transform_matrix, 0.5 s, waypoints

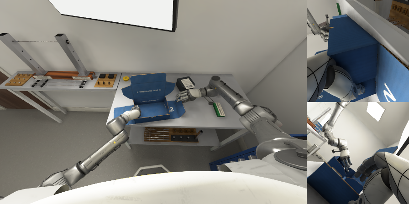R 587 -263 856, 10 68 -72, -15 73 67, 55, tips 13 15 134, 25 86 136, 6 86 135, -11 86 132. L 583 78 825, 90 5 -43, -5 100 0, 0, tips 17 -43 134, 18 -55 135, 7 -48 68, -11 -47 60. Base. Head -6 53. Camera 125 -10 1490, 60 -6 -80, -11 -99 0
right matrix: -0.984 -0.150 0.098 0.587 -0.043 0.727 0.685 -0.263 -0.174 0.670 -0.722 0.856; gripper: 0.055; thumb: 0.013 0.015 0.134; index: 0.025 0.086 0.136; middle: 0.006 0.086 0.135; ring: -0.011 0.086 0.132
left matrix: -0.435 -0.052 0.899 0.583 -0.020 0.999 0.048 0.078 -0.900 0.003 -0.435 0.825; gripper: 0.000; thumb: 0.017 -0.043 0.134; index: 0.018 -0.055 0.135; middle: 0.007 -0.048 0.068; ring: -0.011 -0.047 0.060
base: 0.000 0.000 0.000
head: -0.109 0.923

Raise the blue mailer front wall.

right matrix: -0.984 -0.157 0.084 0.585 -0.043 0.667 0.744 -0.195 -0.173 0.729 -0.663 0.855; gripper: 0.045; thumb: 0.013 0.023 0.133; index: 0.025 0.082 0.135; middle: 0.006 0.084 0.135; ring: -0.011 0.082 0.132
left matrix: -0.420 -0.054 0.906 0.583 -0.019 0.999 0.051 0.079 -0.907 0.005 -0.421 0.813; thumb: 0.022 -0.081 0.114; index: 0.026 -0.018 0.112; middle: 0.007 -0.047 0.068; ring: -0.011 -0.046 0.060
